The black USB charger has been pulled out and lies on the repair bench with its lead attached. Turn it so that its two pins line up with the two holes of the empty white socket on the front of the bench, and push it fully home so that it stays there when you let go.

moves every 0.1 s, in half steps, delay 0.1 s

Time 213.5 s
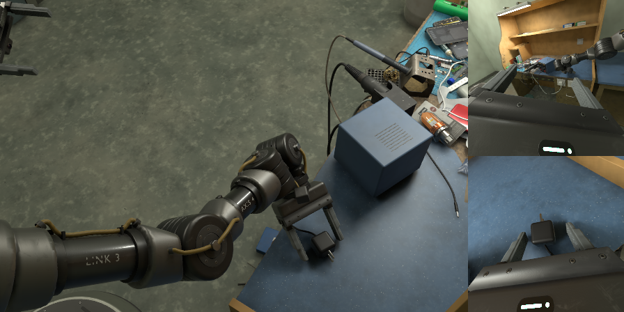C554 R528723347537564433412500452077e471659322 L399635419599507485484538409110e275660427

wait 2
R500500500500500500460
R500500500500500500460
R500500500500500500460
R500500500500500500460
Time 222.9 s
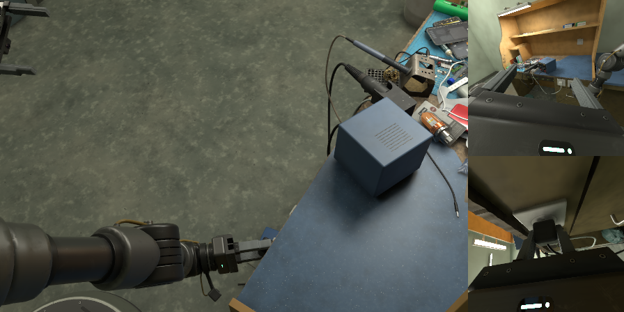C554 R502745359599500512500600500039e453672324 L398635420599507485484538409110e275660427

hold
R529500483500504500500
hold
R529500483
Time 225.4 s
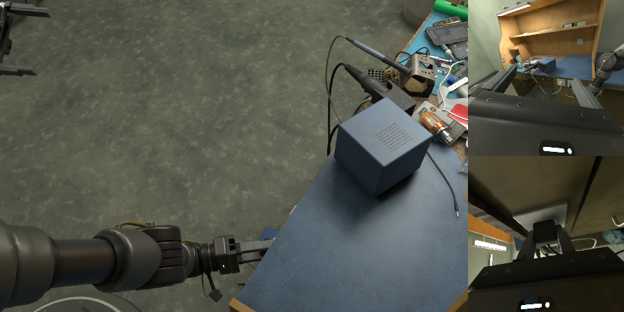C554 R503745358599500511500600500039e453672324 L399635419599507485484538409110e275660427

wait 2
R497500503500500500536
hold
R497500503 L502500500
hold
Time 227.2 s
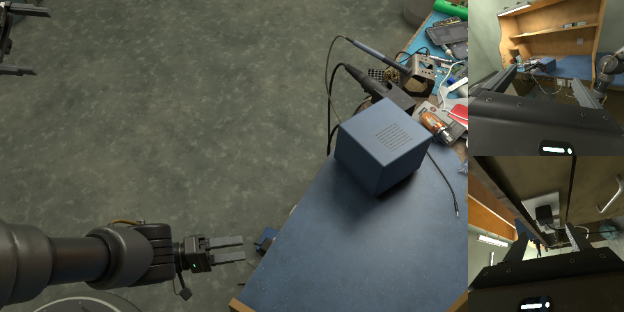C554 R484745360599500511500600500075e448674326 L398635419599507485484538409110e275660427

R474500510 L501500498
hold
hold
hold
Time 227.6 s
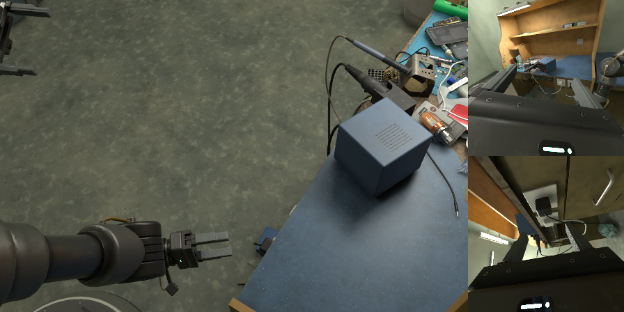C554 R478745362599500511500600500075e444675328 L399635419599507485484538409110e275660427

hold
hold
hold
hold
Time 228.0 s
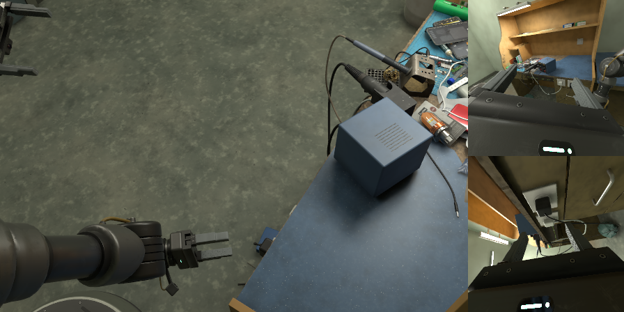C554 R478745362599500511500600500075e444675328 L399635419599507485484538409110e275660427

hold
hold
hold
hold
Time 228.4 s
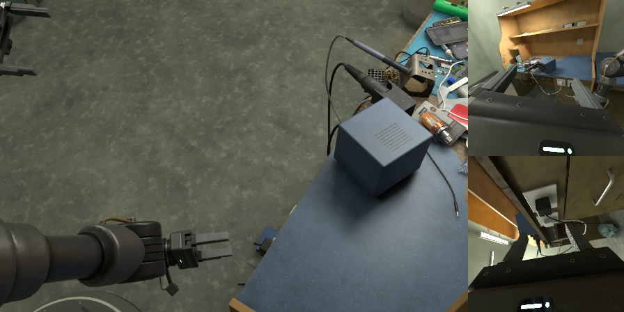C554 R478745362599500511500600500075e444675328 L399635419599507485484538409110e275660427

done
